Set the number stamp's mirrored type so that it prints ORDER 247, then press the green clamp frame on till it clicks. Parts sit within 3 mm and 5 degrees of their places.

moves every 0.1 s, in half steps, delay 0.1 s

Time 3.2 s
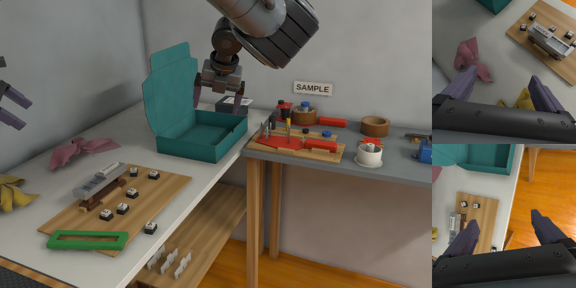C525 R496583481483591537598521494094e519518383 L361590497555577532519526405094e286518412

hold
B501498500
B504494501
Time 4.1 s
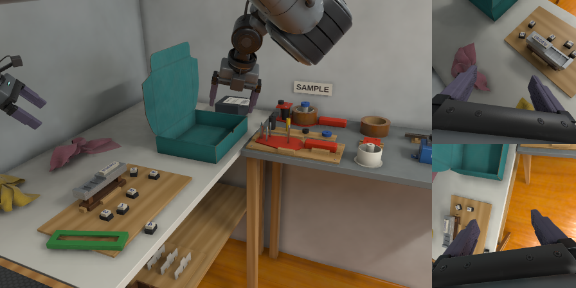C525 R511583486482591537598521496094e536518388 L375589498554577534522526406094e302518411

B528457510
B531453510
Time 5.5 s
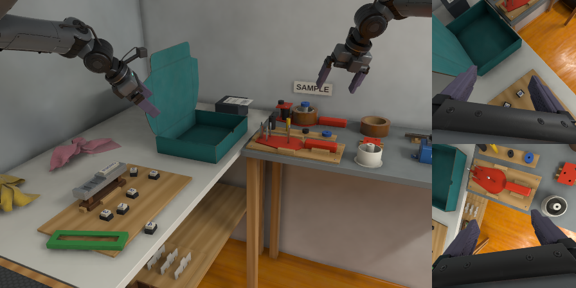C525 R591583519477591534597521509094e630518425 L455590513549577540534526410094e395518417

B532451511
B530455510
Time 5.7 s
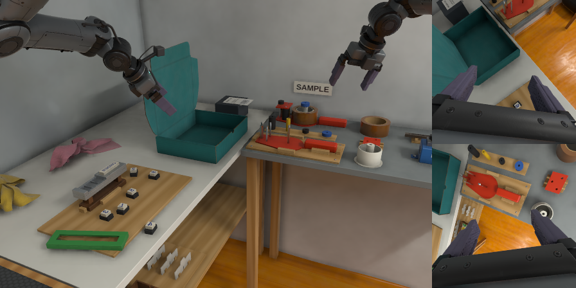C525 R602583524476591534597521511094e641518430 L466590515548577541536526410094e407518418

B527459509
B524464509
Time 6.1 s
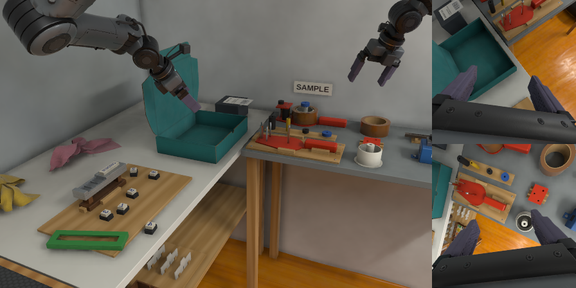C525 R617583532476591533597521513094e659518440 L481590520547577543538526411094e425518421

B513479504
B510485503
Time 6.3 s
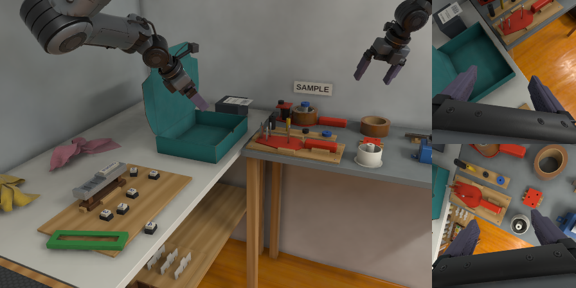C525 R622583534475591533597521514094e664518442 L486590521547577543539526411094e430518422

B507490503
hold
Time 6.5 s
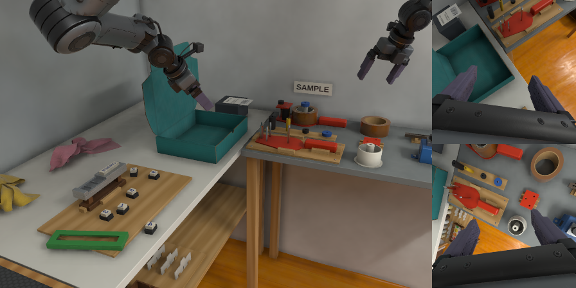C525 R624583536475591533597521515094e667518444 L488590522547577543539526412094e433518423

hold
hold
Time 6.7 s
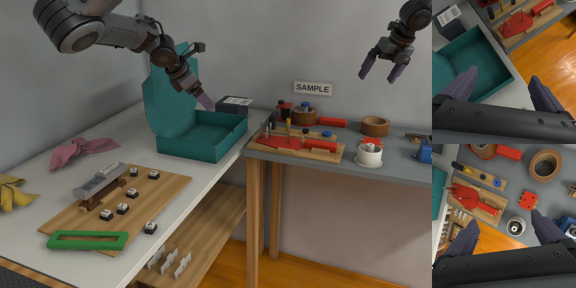C525 R624583536475591533597521515094e667518444 L488590522547577543539526412094e433518423

hold
hold
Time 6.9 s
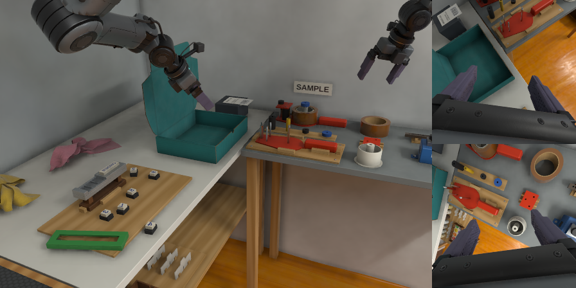C525 R623583535475591533597521515094e667518444 L487590522547577543539526412094e433518423

L479514495496502509495
L456530488489504519486
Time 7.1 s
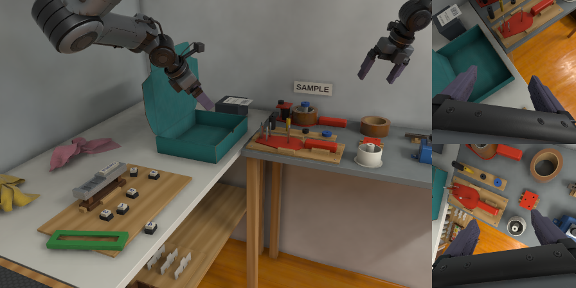C525 R624583535475591533597521515094e667518444 L486591521545579542538526411094e432517423

L436542483485506528500e479466533
L419554478482506536476e477458543
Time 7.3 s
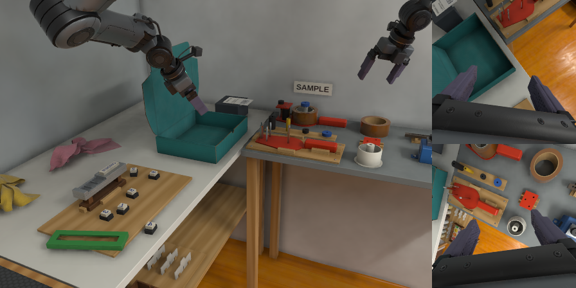C525 R624583536475591533597521515094e667518444 L479595519538585536533524409094e430513427

L410558476479508539500
L409558474479508539475
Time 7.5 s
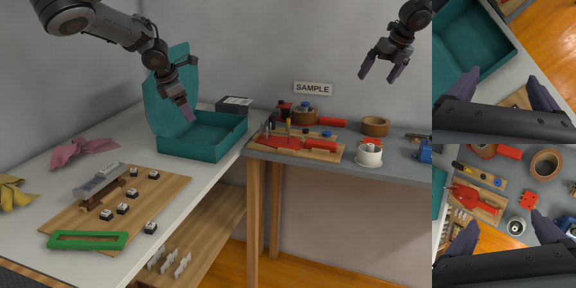C525 R624583536475591533597521515094e667518444 L472600517528591531529523407078e429511429

L409558474479508542500e500486545
L406558473479508542491e505494547
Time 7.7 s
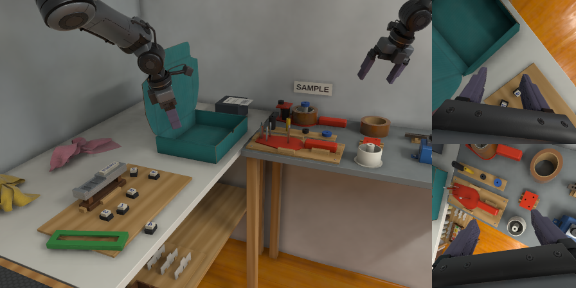C525 R624583536475591533597521515094e667518444 L462607514515596523523519404061e428509434

L407556475478508540500e513500547
L411556473478508540492e516502550
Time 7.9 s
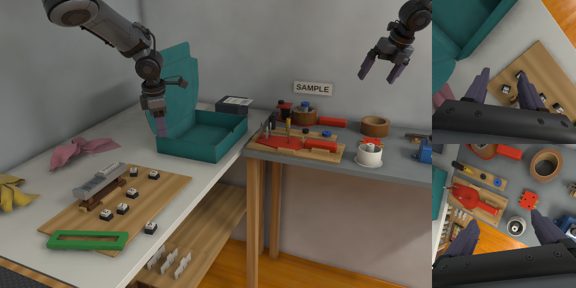C525 R623583536475591533597521515094e667518444 L449615511497599512516512402052e430508441

L413554479481508538500e521506550
L419556478482506536497e526512547
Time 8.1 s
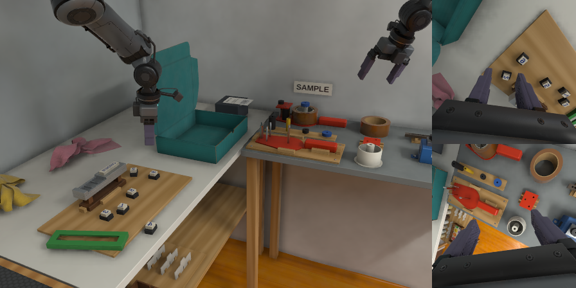C525 R624583536475591533597521515094e667518444 L439621508483598505512507401044e432509447

L442550482487504527500e528516542
L464544491493502517500e527514536
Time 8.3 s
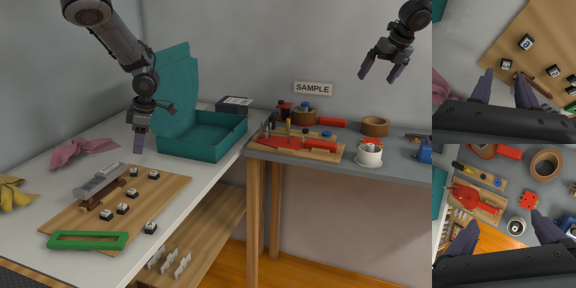C525 R623583536475591533597521515094e667518444 L433625506474596500510503401041e433510450

L479542495496502509500e526514534
L489542496496502506500e525514528
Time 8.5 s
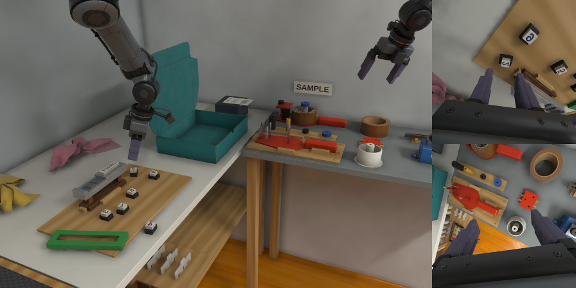C525 R624583536475591533597521515094e667518444 L429631506468595498509501400041e438512455

L495538498e524516521
L497530499e521514519
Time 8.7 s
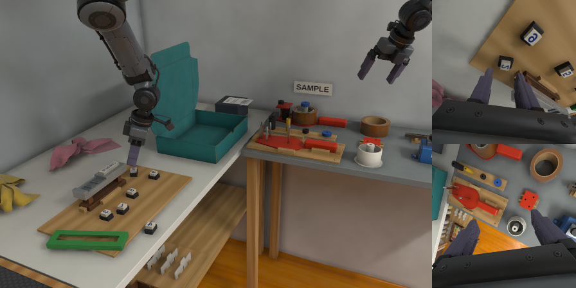C525 R624583535475591533597521515094e667518444 L428634505467594497508500400041e439513457

L500518500
hold
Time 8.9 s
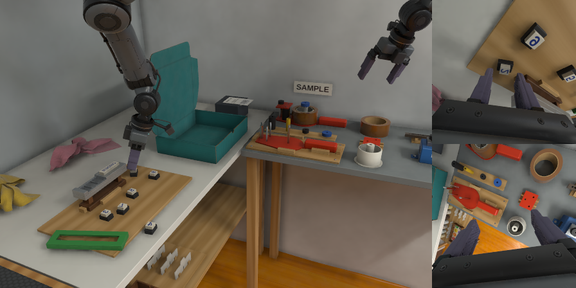C525 R624583536475591533597521515094e667518444 L428638505467594497508500400041e442515459

hold
hold
L498512501500500500492
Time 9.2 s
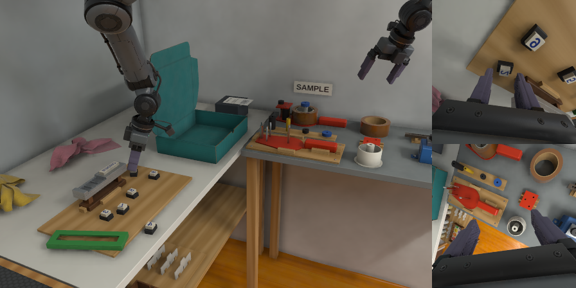C525 R624583536475591533597521515094e667518444 L428638505467594497508500400041e442515459

L497522499500500500460
L502518499e513506513
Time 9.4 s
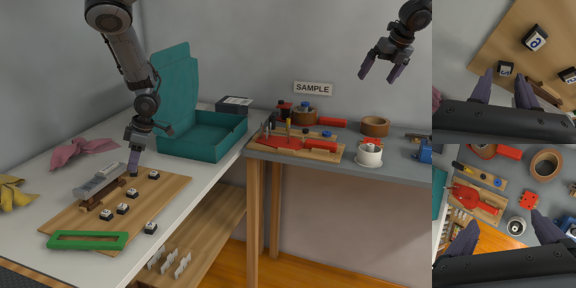C525 R623583536475591533597521515094e667518444 L428639505467594497508500400041e443515459

L500506500e506498513
hold
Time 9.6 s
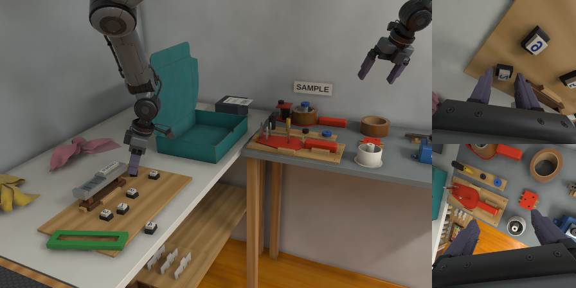C525 R624583535475591533597521515094e667518444 L428641505467594497508500400036e444516461

hold
hold
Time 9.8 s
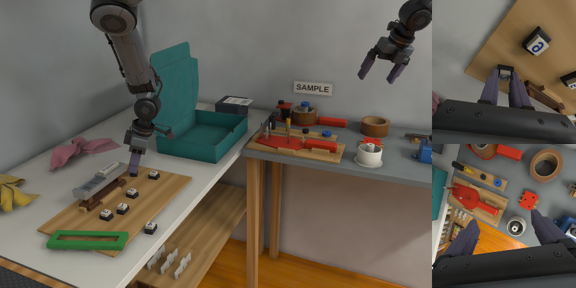C525 R624583536475591533597521515094e667518444 L428641505467594497508500400017e444516461

hold
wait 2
L500480500
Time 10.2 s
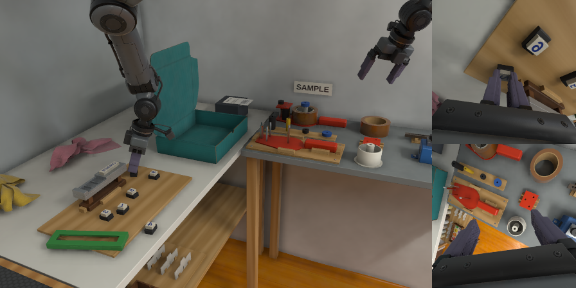C525 R624583536475591533597521515094e667518444 L428641505467594497508500400017e444516461

L499454498500498500500e470460502
L495434494500492500500e459446498
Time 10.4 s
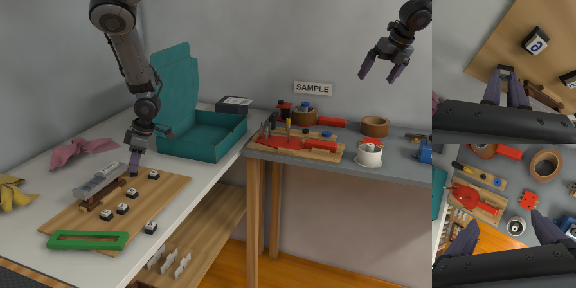C525 R624583535475591533597521515094e667518444 L428638505467594497508500400017e441512461

L490424485498486501500
L481428467498470501500
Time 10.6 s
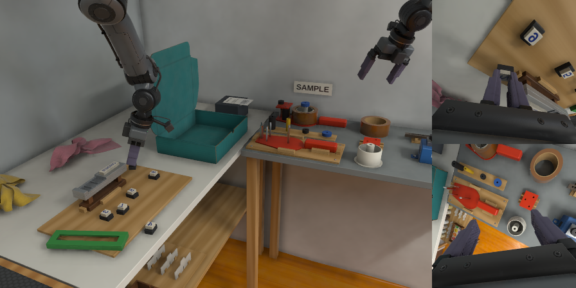C525 R624583536475591533597521515094e667518444 L428630504467594496512500401017e436505460

L472438449500454500500
L467460434500442500500
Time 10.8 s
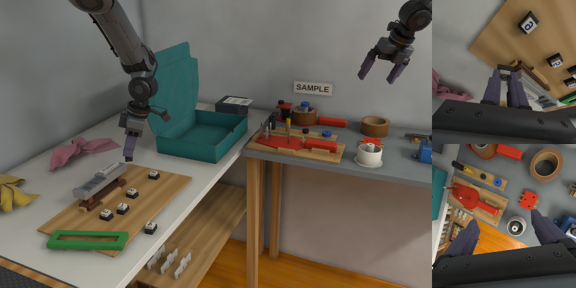C525 R624583536475591533597521515094e667518444 L425622500467594492526500403017e432500457

L463480427499436498500
L463492427499432498500
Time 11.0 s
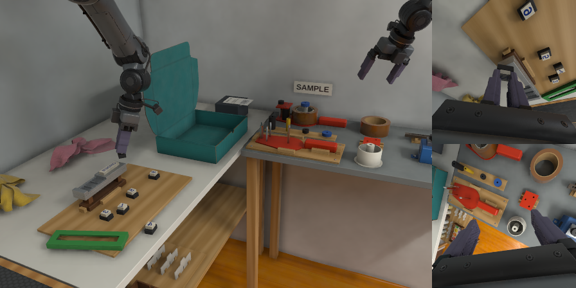C525 R623583536475591533597521515094e667518444 L421619492470594485547501412017e429497454

L461496428500432500500
L465498430500434500500
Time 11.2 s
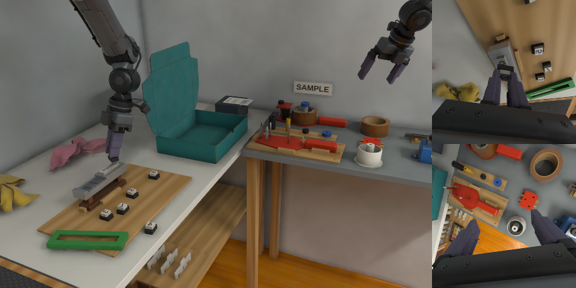C525 R624583536475591533597521515094e667518444 L417618484476594478568500427017e427495452

L469500437500442500500
L480508461500462500500
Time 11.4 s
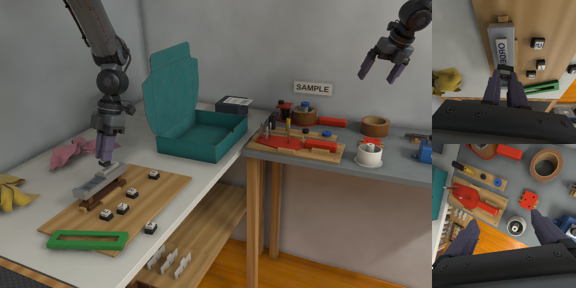C525 R624583535475591533597521515094e667518444 L414618476482594472584500446017e426494450

L490516480500480500500
L499512494
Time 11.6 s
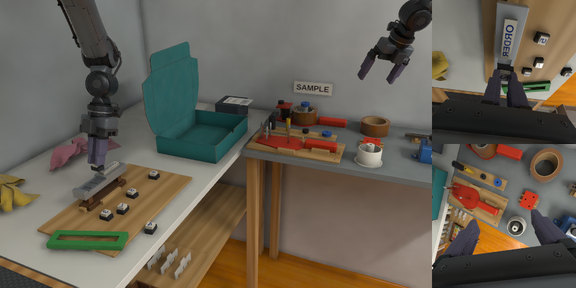C525 R623583535475591533597521515094e667518444 L412619473485594470590500456017e426495449

L499504498
hold
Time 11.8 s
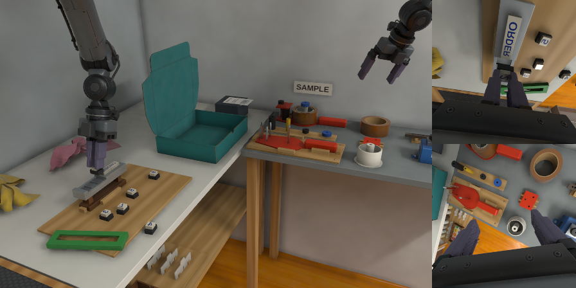C525 R624583535475591533597521515094e667518444 L412620472486594470591500458017e426495449

hold
L498514501
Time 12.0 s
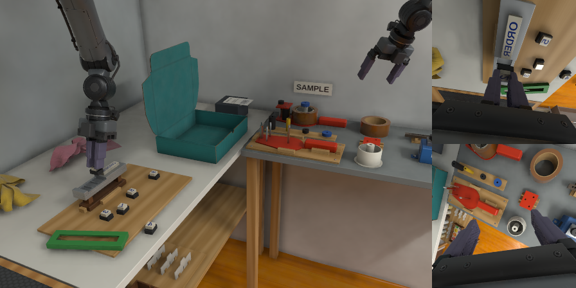C525 R624583536475591533597521515094e667518444 L412620472486594470591500458017e426495449

L496526502
L499526503
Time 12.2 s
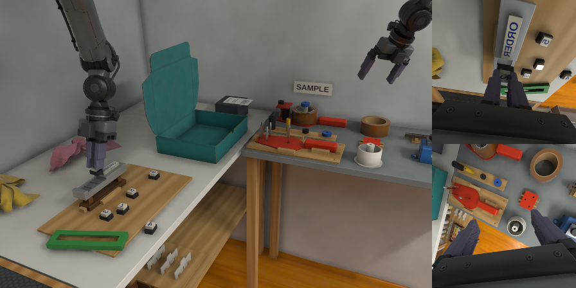C525 R623583536475591533597521515094e667518444 L411622472486594470590500457017e427498450

L499520503
L498518501
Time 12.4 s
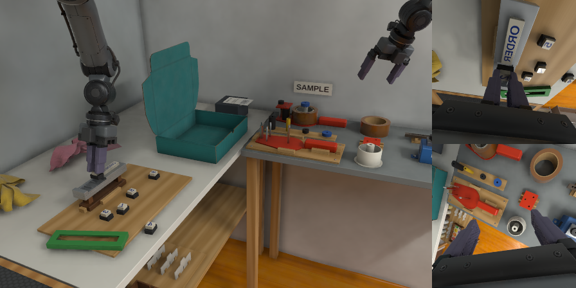C525 R624583535475591533597521515094e667518444 L411625473486594470590500457017e429500450

L500516500
L502510499
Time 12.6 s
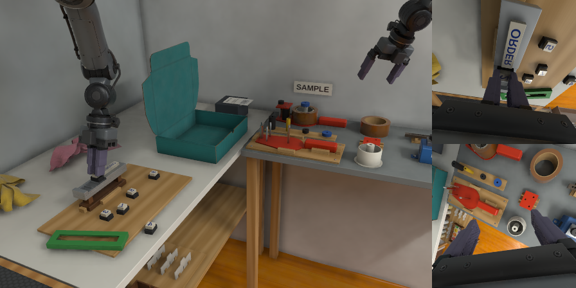C525 R624583536475591533597521515094e667518444 L411627473486594470590500457017e429501451

hold
hold
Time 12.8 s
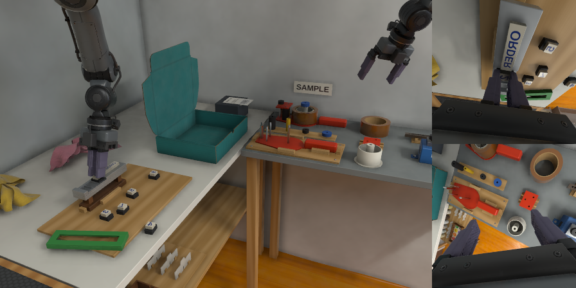C525 R624583536475591533597521515094e667518444 L411627473486594470590500457017e430502451

hold
L500502500500500500516
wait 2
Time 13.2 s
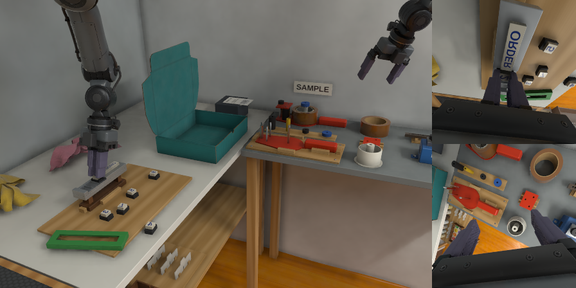C525 R624583536475591533597521515094e667518444 L411627473486594470590500457017e430502451

hold
hold
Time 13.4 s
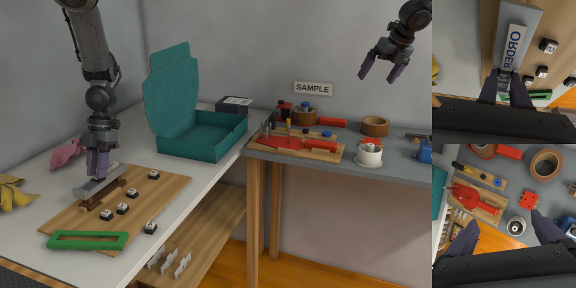C525 R624583536475591533597521515094e667518444 L411627473486594470590500457033e430502451

hold
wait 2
L500478500
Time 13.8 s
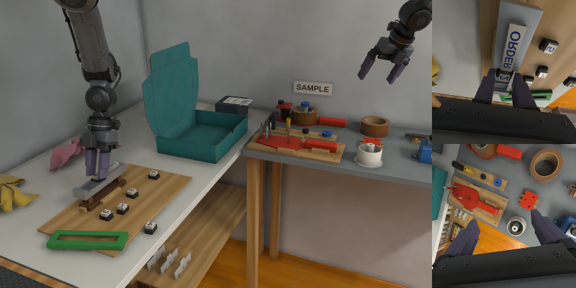C525 R624583536475591533597521515094e667518444 L411627473486594470590500457033e430502451

L502460499501496502500
L505464493508480503500
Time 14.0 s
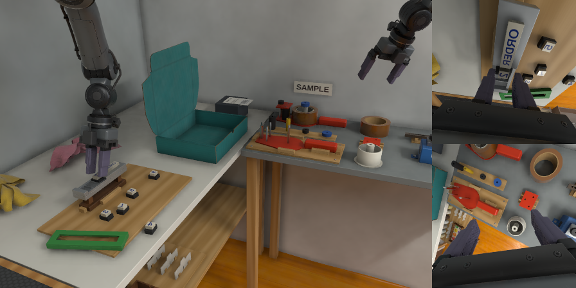C525 R624583536475591533597521515094e667518444 L411623473485594470591501458033e427498450

L517482485516464505503
L525502478522450509500
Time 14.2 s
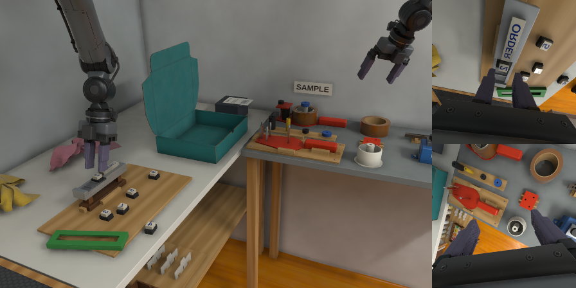C525 R623583536475591533597521515094e667518444 L413621471487596474596505471033e425493447

L529516478525440510500
L529522478527436509500
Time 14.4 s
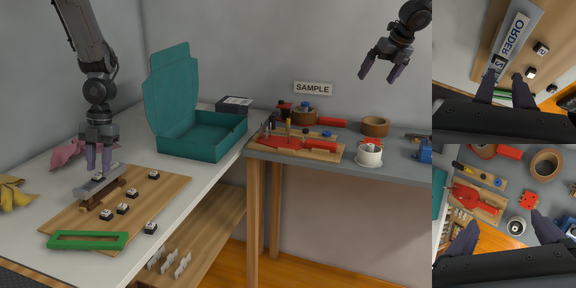C525 R624583536475591533597521515094e667518444 L416622469488597481599511494033e423490445

L528522479528436511504
L527520478528438511500
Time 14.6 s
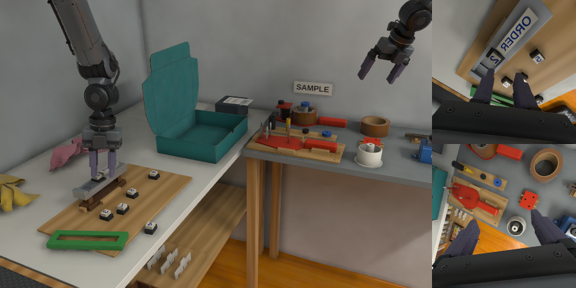C525 R624583536475591533597521515094e667518444 L419625466488599488597514519037e422488443

L529520477528438511500
L526520476528436511500
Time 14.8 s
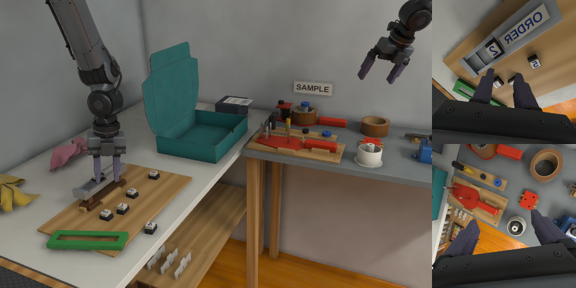C525 R624583536475591533597521515094e667518444 L422627464486599495589515542037e421488441

L527522478528436511500
L524522477528438511500
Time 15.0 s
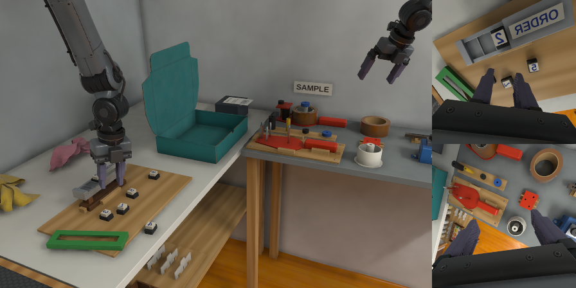C525 R624583536475591533597521515094e667518444 L425629461482598502575513564037e421489440

L524520477528438511503
L522520478525442510500
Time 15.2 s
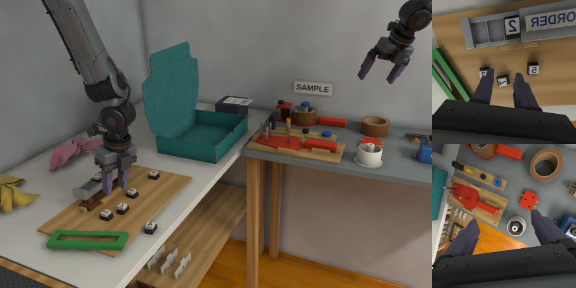C525 R624583536475591533597521515094e667518444 L428632459477597507558508581037e422492438

L520522481521450507500
L512526487513468504500
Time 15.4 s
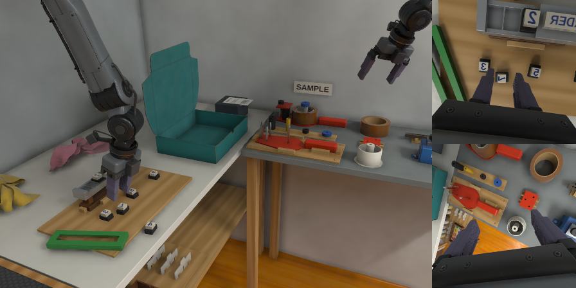C525 R624583535475591533597521515094e667518444 L430633457473596510544503590037e422494437

L506526495506486504500
L502516499
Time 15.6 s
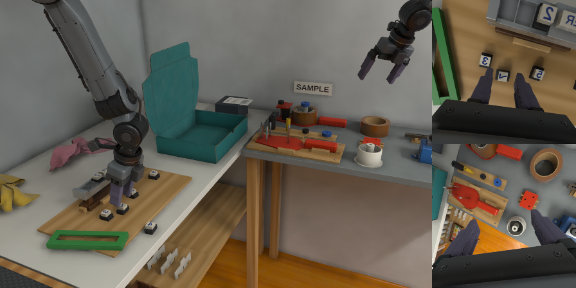C525 R624583535475591533597521515094e667518444 L431636456471595511535500594040e423497435

hold
hold
